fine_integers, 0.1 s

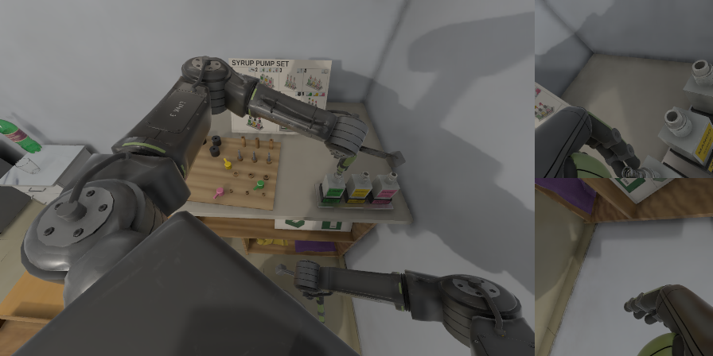R 241 -76 686, -36 -56 -75, 91 -4 -40, 96, tips 15 -12 123, 21 106 124, 4 106 125, -13 107 122, -28 104 102. L 513 97 965, 1 -1 -100, -99 -10 -1, 5, tips 15 -36 125, 24 -55 126, 6 -55 125, -10 -41 59, -22 -41 54. Base. Head 37 53. Camera 82 46 1417, 47 36 -80, 61 -79 0
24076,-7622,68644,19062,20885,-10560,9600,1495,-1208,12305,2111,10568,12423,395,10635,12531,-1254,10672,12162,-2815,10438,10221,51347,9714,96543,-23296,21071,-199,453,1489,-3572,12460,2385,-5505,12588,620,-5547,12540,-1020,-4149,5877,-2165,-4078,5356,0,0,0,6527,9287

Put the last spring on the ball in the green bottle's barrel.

24073,-7607,68643,19060,20887,-10567,9600,1492,-1200,12307,2112,10562,12425,393,10631,12533,-1256,10666,12164,-2816,10434,10224,51386,9751,96243,-23293,21065,-214,0,1517,-4229,12292,2293,-5113,12459,609,-5240,12414,-1039,-4169,5843,-2116,-4035,5401,-10,9,2,6523,9286
